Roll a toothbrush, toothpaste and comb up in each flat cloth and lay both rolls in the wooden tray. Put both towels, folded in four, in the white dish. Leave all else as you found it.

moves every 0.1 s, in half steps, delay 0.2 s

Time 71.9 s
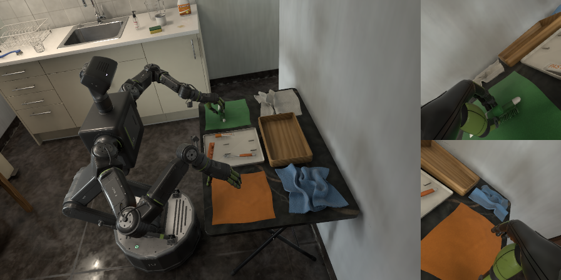C541 R480726441499600501600501501096t515488623i521606624m504606625r487607622l472604602e406705389 L477746588537593500407537499015t516469625i524440626m507439625r490457556l478458551e382703643

L500506500
L500508500
L500506500
L500506500
L500506500
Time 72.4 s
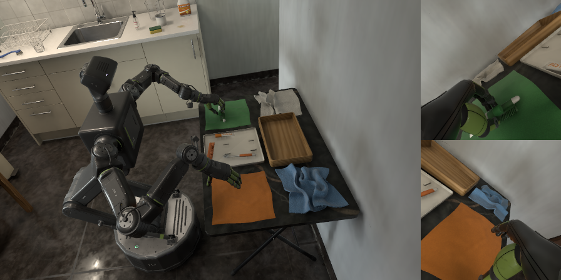C541 R480726441499600501600501501096t515488623i521606624m504606625r487607622l472604602e406705389 L477748588537593500407537500015t516469625i524440626m507439625r490457556l478458551e382704642

hold
L500500500
hold
hold
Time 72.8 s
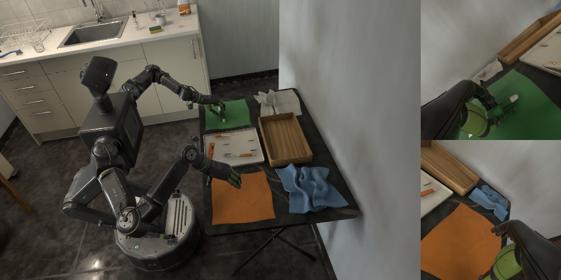C541 R480726441499600501600501501096t515488623i521606624m504606625r487607622l472604602e406705389 L477749588537593501407537500015t516469625i524440626m507439625r490457556l478458551e382705642

hold
Lt501490497i499506498m500504498
Lt500497499i500502499m500501499
Lt500501500i500499500m500499500
Lt500503500i500497500m500497500
